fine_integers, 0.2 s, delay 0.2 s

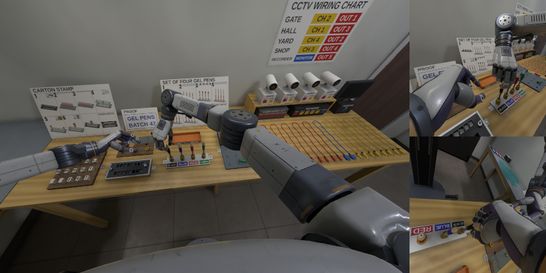R 543 120 137, -1 1 -100, -79 62 1, 17, tips 15 31 124, 24 63 125, 6 62 125, -10 40 66, -21 39 59. L 534 249 175, 3 -73 -68, -92 24 -30, 10, tips 15 -29 124, 15 -64 125, 7 -44 74, -10 -40 66, -21 -39 60. Base. Head -7 49. Camera 128 -9 656, 66 -8 -75, -12 -99 0
54322,12044,13689,13689,-28239,-154,1676,1492,3083,12382,2390,6271,12537,600,6249,12477,-955,3985,6592,-2147,3933,5916,53365,24894,17463,14254,-21130,9443,1000,1521,-2898,12403,1545,-6428,12486,651,-4369,7410,-992,-4006,6597,-2101,-3898,5953,0,0,0,-1196,8491

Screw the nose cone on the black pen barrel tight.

54297,11935,13716,14339,-27960,43,1698,1492,3114,12385,2391,6282,12539,599,6213,12470,-959,3999,6572,-2131,3934,5922,53343,24892,17479,14253,-21130,9451,1019,1524,-2852,12404,1533,-6443,12485,642,-4362,7338,-995,-4005,6598,-2069,-3901,5964,0,-16,-3,-1187,8494
